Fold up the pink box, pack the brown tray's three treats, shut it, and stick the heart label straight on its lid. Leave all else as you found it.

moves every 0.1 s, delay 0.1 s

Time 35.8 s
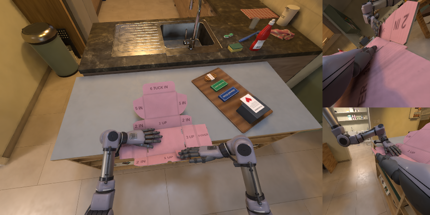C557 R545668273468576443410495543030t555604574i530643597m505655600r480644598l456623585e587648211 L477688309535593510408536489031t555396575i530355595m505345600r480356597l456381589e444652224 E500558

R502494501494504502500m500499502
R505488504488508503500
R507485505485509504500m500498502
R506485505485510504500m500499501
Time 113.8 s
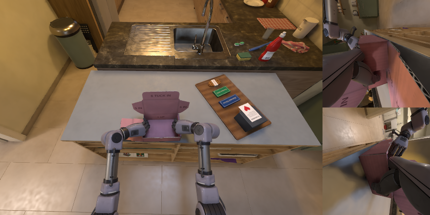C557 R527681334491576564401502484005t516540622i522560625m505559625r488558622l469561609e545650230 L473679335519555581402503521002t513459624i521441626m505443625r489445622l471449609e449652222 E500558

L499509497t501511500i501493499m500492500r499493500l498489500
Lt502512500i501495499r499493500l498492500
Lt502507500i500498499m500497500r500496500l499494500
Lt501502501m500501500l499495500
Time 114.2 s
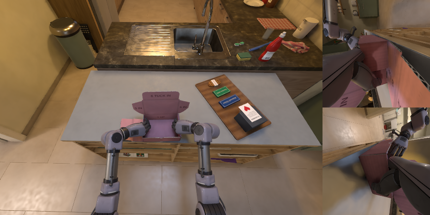C557 R527681334491576564401502484005t516540622i522560625m505559625r488558622l469561609e545650230 L473679335519555581402503521019t514469624i522436625m505435625r488437622l469439609e449652223 E500558

Li500501500
Lm500501500
hold
L499504497501500499500
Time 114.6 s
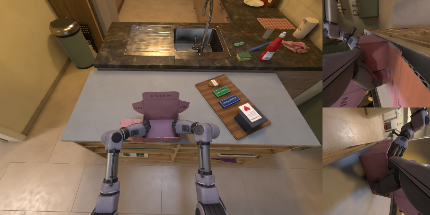C557 R527681334491576564401502484005t516540622i522560625m505559625r488558622l469561609e545650230 L473679335519555581402503521018t515470625i522436625m505437625r488436622l468435609e449652223 E500558

L499496498496499496500
L499486499492498494500
R500501499 L499479501489498494500
L499479501487498494500
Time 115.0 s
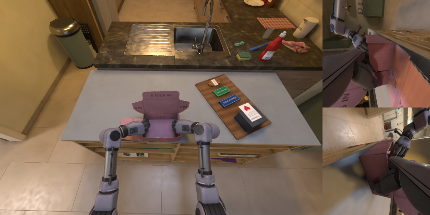C557 R527681334491576564401502484005t516540623i522560625m505559625r488558622l469561609e545650230 L473675334520563575402511518018t515470625i522436625m505437625r488436622l468435609e448652225 E500558

L499480499486499495500
L499481497486500495500
L499482496486501496500
L498482495485502496500
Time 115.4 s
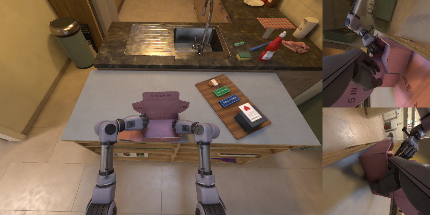C557 R527681333491576564401502484005t516540623i522560625m505559625r488558622l469561609e545650230 L473667333525576560403522513018t515470625i522436625m505437625r488436622l468435609e445650231 E500558

L499483494485502496500
L499484494485502496500
L498483495485502496500
L498487497489502497500
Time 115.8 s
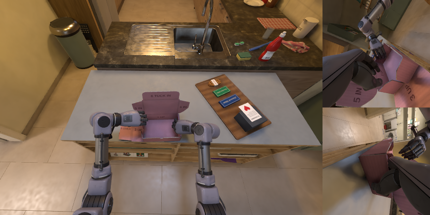C557 R527681333491576564401502484005t516540623i522560625m505559625r488558622l469561609e545650230 L472660329531586541405530510018t515470625i522436625m505437625r488436622l468435609e441647238 E500558

L499494498495501499500
hold
hold
hold
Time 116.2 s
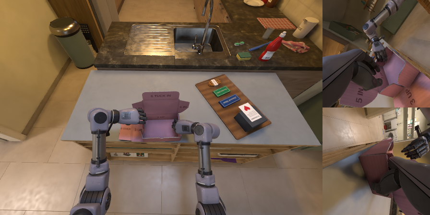C557 R527681333491576564401502484005t516540623i522560625m505559625r488558622l469561609e545650230 L472657328533588534406532509018t515470625i522436625m505437625r488436622l468435609e439646241 E500558

hold
hold
L501502500
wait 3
L477499501498501498500t500503500i500497500m500496500r500497500l499497500
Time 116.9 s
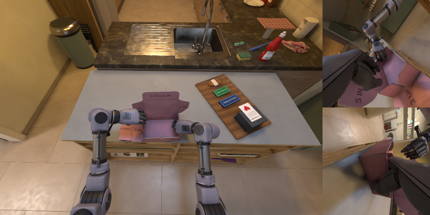C557 R527681333491576564401502484005t516540623i522560625m505559625r488558622l469561609e545650230 L472657329533588534406532509018t515470625i522436625m505437625r488436622l468435609e440646241 E500558

L455499502497501496500t500507500i501493500m500493500r499493500l499494500
L443498503497501495500t500510500i501491500m500490500r499491500l498491500
Rt502510497r500498499 L445498503497501494500t500511500i501490500m500490500r499490500l498490500
L447498503497501494500t500511500i501489500m500489500r499489500l498490500
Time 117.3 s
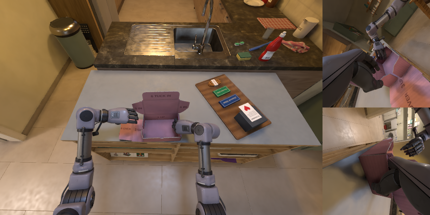C557 R527681333491576564401502484005t516540623i522560625m505559625r488558622l469561609e545650230 L460657329537588531407536509028t515475625i522432625m505431625r487431622l467431609e422642242 E500558

L447501502498502495500m500493500
L450510501498501497500
L458522501498500498500
L470533500
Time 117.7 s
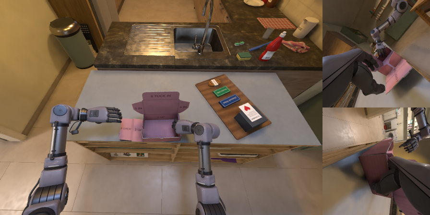C557 R527681333491576564401502484005t516540623i522560625m505559625r488558621l469561609e545650230 L434658330545585527411544509052t515487625i524419625m505419625r486419622l465419609e404633244 E500558

L481540499
L494541499500500500500
L503538500
L511522500
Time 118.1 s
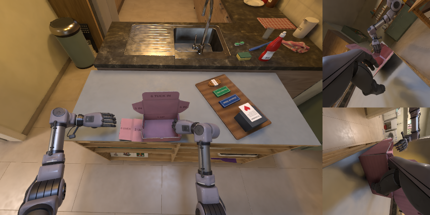C557 R527681333491576564401502484005t516540623i522560625m505559625r488558621l469561609e545650230 L425674330547585526412546509053t515487625i524419625m505419625r486419622l465419609e404631247 E500558

L516507500500501500500
L514495501500502496500
L513488502500502492500
L514486502499503490500
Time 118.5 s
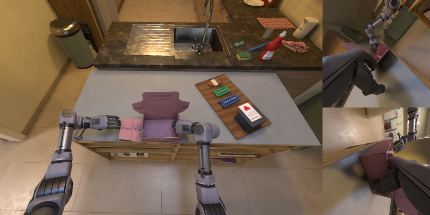C557 R527681333491576564401502484005t516540623i522560625m505559625r488558621l469561609e545650230 L430679330549583525413548510052t515487625i523420625m505421625r486419622l465419609e408632249 E500558

L518485501498503489500m500497501
Ri500496499r500499500 L525483501500502491500m500496501r500499500
L530484500502502494500i500498501m500495501r500498500
Rt501511496 L533485500500502494500
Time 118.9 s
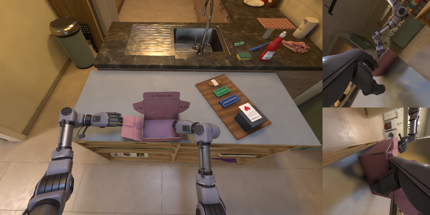C557 R527681333491576564401502485005t516539623i522560625m505558625r488557621l469561609e545650230 L436672331561576523421559513051t515487625i523420625m505422625r486420622l465419609e409631251 E500558

L534487501497502493500
L534490501496502493500i500501500
L534490501497502493500
L532492501498502494500m500501500
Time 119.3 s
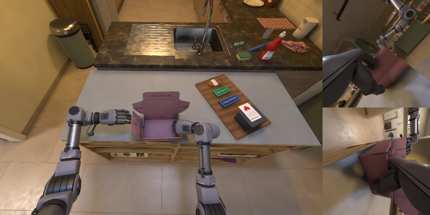C557 R527681333491576564401502484005t516539623i522560625m505559625r488557622l469561609e545650230 L452664331570569520429569514054t515487625i524419626m505417626r486418622l465419609e415634251 E500558

L533497501499502495500
L533500501m500501500
L530503501500500501500
L526506500500498507500
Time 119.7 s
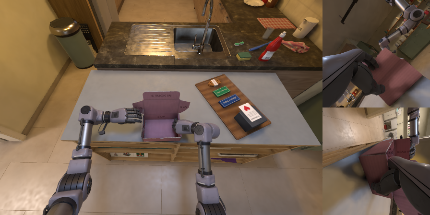C557 R527681333491576564401502484005t516540623i522560625m505559625r488557622l469561609e545650230 L465662332575564517434574514053t515488625i523420626m505418625r486418622l465419609e423637252 E500558

L522508499500497512500i500498500
L516508499500496516500
L511508499499496518500i500497500
L508508498499495518500i500497500
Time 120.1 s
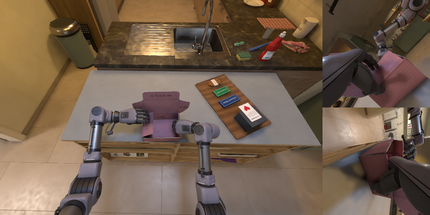C557 R527681334491576564401502484005t516540623i522560625m505559625r488557622l469561609e545650230 L476666332563575519423562512053t515488625i523420626m505419626r486418622l465419609e432641249 E500558

L507510498500495518500i500498499
L506514498500496518500
L505517498499496517500
L502512498499497511500
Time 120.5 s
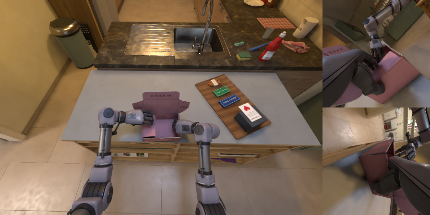C557 R527681334491576564401502484005t516540623i522560625m505559625r488557622l469561609e545650230 L478670332540589522408540506054t515488625i524418625m505419626r486418622l465419609e443643246 E500558

L500505499
Li500501501
Li500502501
hold
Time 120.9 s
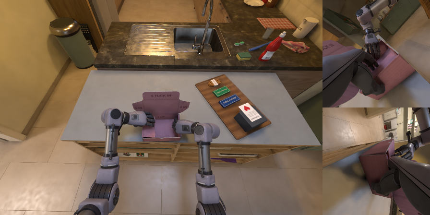C557 R527681334491576564401502484005t516540623i522560625m505559625r488558622l469561609e545650230 L478674331531593522405531503055t515488625i524417625m505419626r486418622l465419609e447644245 E500558

Li500502500
L499501500500501500500t500498500i500501500m500502500r500502500l500502500
L498503500500502500500t500495500i500499500m500505500r500505500l501505500
L496504500500502500500m500505500l501505500
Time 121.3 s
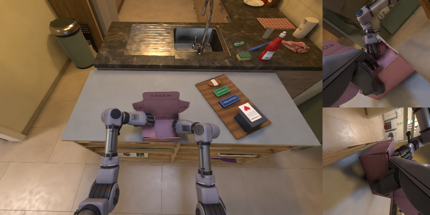C557 R527681333491576564401502484005t516540623i522560625m505559625r488558622l469561609e545650230 L478674332531593522405531503053t515487625i524418625m505419626r486419622l465419609e447644246 E500558

L496505500499502502500t500495500m500501500r500505500l501505500
L497506500499502504500t500495500r500505500l501505500
L498506500499501505500r500505500l501505500
L498505500499500506500t500496500r500505500l501505500
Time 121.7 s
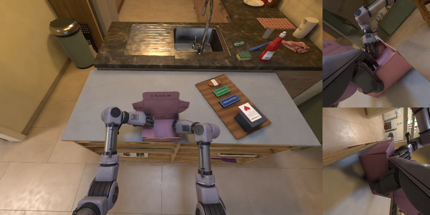C557 R527681333491576564401502484005t516540623i522560625m505559625r488558622l469561609e545650230 L477675332529593520404529506048t515481625i524416625m505420626r487425622l466426609e446643247 E500558

L499504499499500506500t500495500r500505500l501505500
L499504499500500506500r500501500l501505500
L498505499500500507500t500495500l501505500
Rt502511496m500497499 L498506499499500507500t501493498i500504500m500502499r500495500l498491500
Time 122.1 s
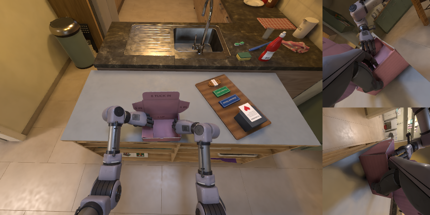C557 R527681333491576564401502484005t516540623i522560625m505559625r488558622l469561609e545650230 L476677332522596520402521506042t515476625i524417625m505421626r487429622l468433609e449642248 E500558

L497506499498500506500
L496506498498500506500t501495499i500505500m500504500r500500499l499493500
L496505498498501506500t500498500r500501500
L496505498498501506500t500498500l500501500
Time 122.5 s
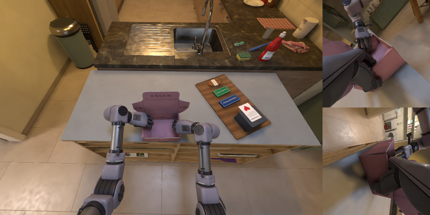C557 R527681333491576564401502484005t516540623i522561625m505559625r488558622l469561609e545650230 L474679331513598518401512506033t515470623i524419625m505423625r487425622l466425610e452642249 E500558

L496505499499500506500t500498500i500503500m500503500l500502500
L496504498499500506500t500496499i500504499r500501500
L497502499499500504500t500495499i500504500m500504500l500502500
Lt500495498i500505499m500504499r500502500
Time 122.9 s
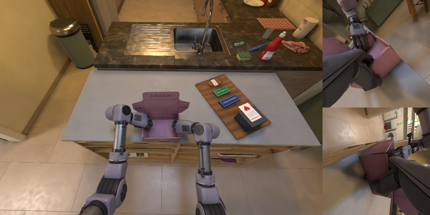C557 R527681333491576564401502484005t516540623i522561625m505559625r488558622l469561609e545650230 L473681331505599516400504506028t516467623i523422625m505425625r487427622l466427610e455641250 E500558

L498502499t500496499i500506500m500505499l500501500
R499500499 L499500499500500500500t500496499r500502500l500501500
Lt501496499i500506499r500502500
Lt501493498i500507499m500505499r500502499l500501500
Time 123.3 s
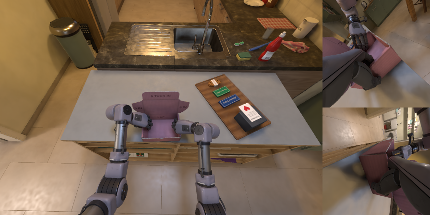C557 R527681333491576564401502484005t516541623i522561625m505560626r488558622l469561609e545650230 L473681331504599515400503506023t515463622i523424625m505426625r487428622l467428610e455641250 E500558

Rt502511496i499493498m500495499 Lt501492497r500502499l500501500
Lt501491497i499507499m500505499l500501500
Lt501490497i499508499m500505499r500501500
Lt501489496m500506499l500501500
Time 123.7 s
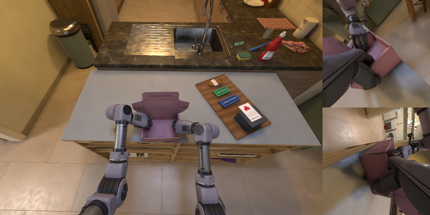C557 R527681333491576564401502484005t516541623i522561625m505559626r488558622l469561609e545650230 L473681331504599515400503506021t516462622i523425625m505427625r487430621l467429610e455641250 E500558

Rm500495498 Lt501488496i499509499
R501501500t503521490i499487495m500492496r500497499 L500501500t502486495i499510498m500507499r500502500l500501500
Rt504530483i499482493m500489495r500495498l500499500 L499502500t502485494i499511498
R501501500t504530483 L499502500500500501500t502484494m500508498l500501500
R501501500 L499503500t502483493i499512498r500503500
Ri498482493m500488495 L499503500501500501500
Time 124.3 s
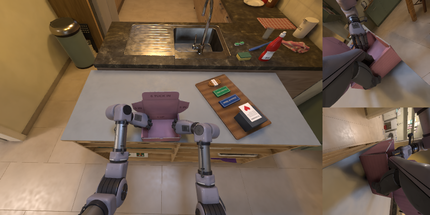C557 R527681333491576564401502484003t516542622i522561625m505559626r488558622l469560609e545650230 L473681331504599515400503507020t516461622i523425625m505427625r487430621l467430610e455641250 E500558

Lt502481492i499513497m500509498
hold
Lt502479491i499514497r500504499
Lt503478490i499515497
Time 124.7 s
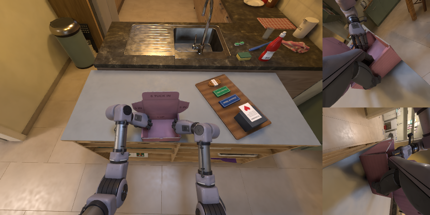C557 R527681333491576564401501484003t516542622i522561625m505559626r488558622l469560609e545650230 L473681331503599516400502507019t516461622i523426625m505428625r487431622l467431610e455641249 E500558

hold
Lt503477489i499516497m500510498
Lt503475488m500511497r500504499l500501500
Lt503474487i499517496
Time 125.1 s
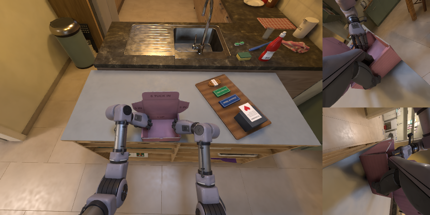C557 R527681333491576564401501484003t516542622i522561625m505559626r488558622l469560609e545650230 L473681331503599516400502507019t516461622i523426625m505428625r487431622l467431610e455641249 E500558

L499503500499500502500
hold
Lt504474487i499517496m500511497r500504499
hold
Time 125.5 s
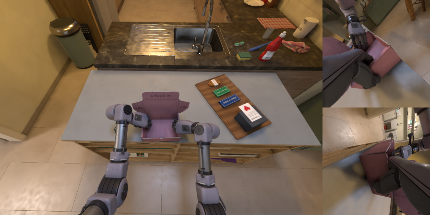C557 R527681333491576564401502484003t516542622i522561625m505559626r488558622l469560609e545650230 L472681331502599516400501507015t515459622i523428625m505430625r487432621l467431610e455640250 E500558

hold
L501503500500500498500t504474487i499515497m500509498l500502500
L501502500500500495500
R500501500 L500502500500501493500
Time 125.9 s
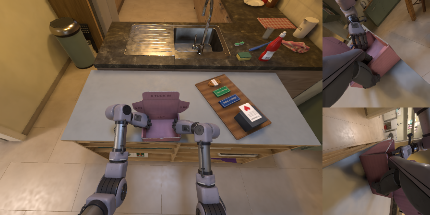C557 R527681333491576564401502484003t516542622i522561625m505559626r488558622l469560609e545650230 L472681331503599516400502507010t515457621i522431624m505433624r488434621l468432610e455641250 E500558

L501502499500501493500t505475487i499513496m500508498r500503500l500502500
L502501499500501493500i499513496m500508498l501503500
L501500499500501492500
L501500500501501492500m500509497r500503499
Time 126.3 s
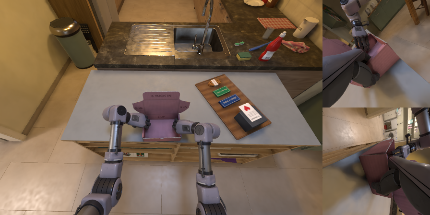C557 R527681333491576564401502484003t516541622i522560625m505558626r488557622l469560609e545650230 L472681331513598516401512508003t515453620i522434624m505435624r488436621l468435610e450641250 E500558

L501500500501501492500l500502499
L501500500500501492500
L501500500500501492500
L501499500500501492500
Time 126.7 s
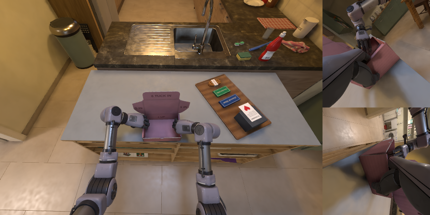C557 R527681333491576564401502484003t516541622i522560625m505558626r488557622l469560609e545650230 L472682331525595516403524510003t515453620i522434624m505436625r488436621l468435609e445641250 E500558

L501499500501501493500
L500499500501501495500
Li499512496m500507497l500501500
L501499500
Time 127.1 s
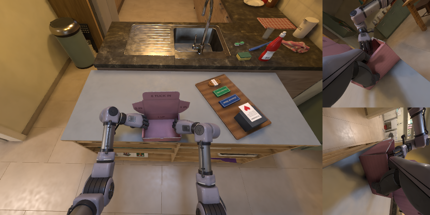C557 R527681333491576564401502484003t516541622i522560625m505558626r488557622l469560609e545650230 L472682331531594516405529511003t515454621i522435624m505437625r488436621l468435609e442641250 E500558

R499502500 L501499500
R499502500500500501500t504527486i499485494r500497499 L501499500501500497500t504480489i500510497m500506497l500502500
R500501500500498503500t503522489i499487495m500491495r500498499 L501499499507500500500t504484493i500507499m500505498r500502500l500502500
R501501499501495505500t503519492i499489496m500492496 L502499498513499503500t503487494i500505499m500503498r500501500l500502500
R502501498503495505500t502517493i499491497r500498500 L503500497516498504500t502490496i500504499m500503499l500502500
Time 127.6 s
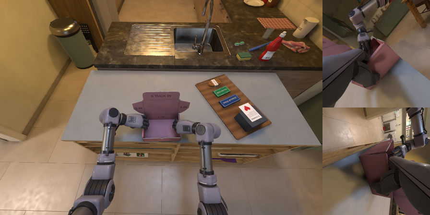C557 R527681333487576564402499482003t516541622i522560625m505558626r488558622l469560609e547650230 L472681331528593523404526512004t516455621i522435624m505436625r488436621l468435609e443642248 E500558

R501502497504497503500t502515494m500493497r500499500 L502501496517498505500t501491497i500503500m500503499l500501500
R499503498504499502500t502514494i499492497 L501501496517498506500t501493498i500502500m500502499l500502500
R499504498504499501500t501513495i499493497m500494497r500498499 L501502497517497507500t501493497i500501500l500501500
R499505498504499501500i499493498l500501500 L501503497516497506500t500492497i500503499m500504499l500502500
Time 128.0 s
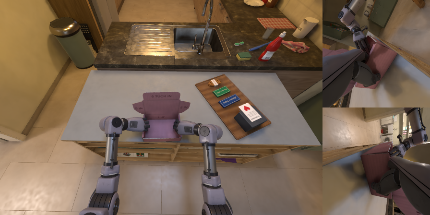C557 R528681333482572567402496479004t516540623i522560625m505558626r488558622l469560609e551650229 L472681331519587545402514514005t517455622i522434625m505436625r488436621l468436610e447647238 E500558

R499506498504499501500t501512495i500494498 L501503497516498504500i500503499l500502500
R499507498504499500500 L500503497515499502500t500493498l500502500
R499508498504499500500t500512496m500495498r500499500 L500504497513500501500i501502500l499501500
R499510498 L500505498511500501500i501502500l499500500
